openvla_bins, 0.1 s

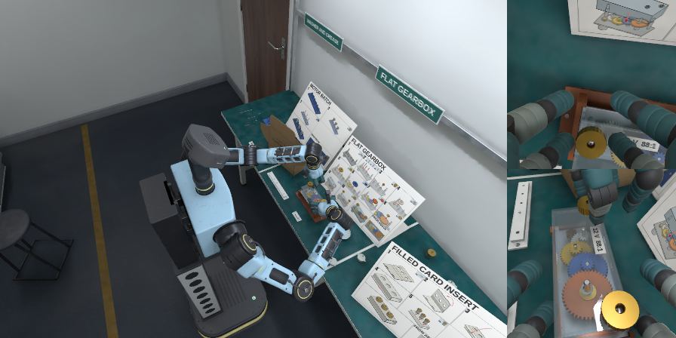R 303 149 1391, -19 -23 96, 96 -23 14, 72, tips 18 -44 131, 19 44 131, -19 33 132, -19 -35 133. L 289 59 1453, 16 57 80, 57 61 -55, 26, tips 19 21 131, 19 -21 131, -19 -22 131, -19 22 131. Base. Camera 1259, -4 -64 -76

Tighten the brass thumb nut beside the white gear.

128 128 128 128 128 128 163 128 128 128 128 128 128 128 128 128 128 128 128 128 128 128 128 128 128 59 128 128 128 128 128 128 128 128 128 128 128 128 128 128 128
